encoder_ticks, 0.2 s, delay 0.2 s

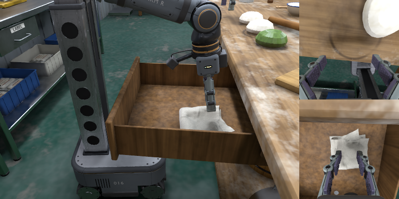R joints -26 33 97 30 -60 13, 328 -381 733, 18 -2 -98, -13 -99 0, 40. L joints 22 0 78 0 -99 0, 532 216 855, 0 0 -100, 0 -100 0, 106. Torso joints 805. Camera 164 -908 1079, 0 84 -54, 100 -1 -3
1758,2428,3150,2385,1367,2193,40,2294,2047,2930,2046,919,2048,106,805

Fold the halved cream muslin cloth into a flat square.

1774,2402,3030,2402,1617,2073,9,2294,2048,2930,2047,920,2048,106,805
